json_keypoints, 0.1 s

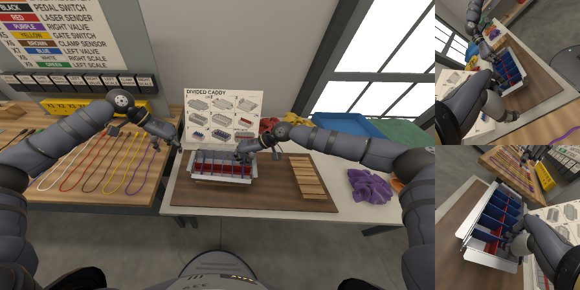R 517 -97 862, -2 7 -100, 20 98 6, 1, tips 15 37 125, 24 51 126, 6 54 125, -10 43 56, -22 42 51. L 489 202 965, 0 0 -100, 4 100 0, 47, tips 15 -4 124, 15 -89 125, 7 -44 75, -10 -40 66, -21 -39 60. Base. Camera 129 3 1393, 68 2 -74, 3 -100 0
{"right": {"points": [520.1, -105.2, 981.4, 515.1, -107.2, 861.1, 519.2, -87.0, 862.3], "thumb": [15.3, 37.0, 124.7], "index": [24.2, 50.8, 125.8], "middle": [6.3, 54.4, 125.2], "ring": [-9.7, 43.2, 55.8], "little": [-21.7, 41.5, 51.0]}, "left": {"points": [488.9, 201.2, 1085.4, 490.0, 235.4, 965.6, 487.5, 168.2, 965.3], "thumb": [15.1, -4.1, 124.1], "index": [15.1, -89.0, 125.2], "middle": [6.5, -43.8, 74.8], "ring": [-9.6, -40.3, 65.9], "little": [-21.4, -39.2, 59.7]}, "base": [0.0, 0.0, 0.000]}

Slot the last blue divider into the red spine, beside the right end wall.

{"right": {"points": [519.8, -106.6, 1004.5, 514.3, -111.9, 884.0, 519.6, -85.3, 885.7], "thumb": [15.4, 32.0, 124.2], "index": [24.3, 57.8, 124.9], "middle": [6.3, 61.0, 125.2], "ring": [-9.7, 42.8, 56.7], "little": [-21.4, 41.5, 51.0]}, "left": {"points": [488.8, 201.1, 1085.5, 490.0, 235.3, 965.7, 487.5, 168.0, 965.3], "thumb": [15.1, -3.9, 124.1], "index": [15.1, -89.1, 125.2], "middle": [6.5, -43.8, 74.7], "ring": [-9.7, -40.3, 66.0], "little": [-21.2, -39.4, 59.4]}}
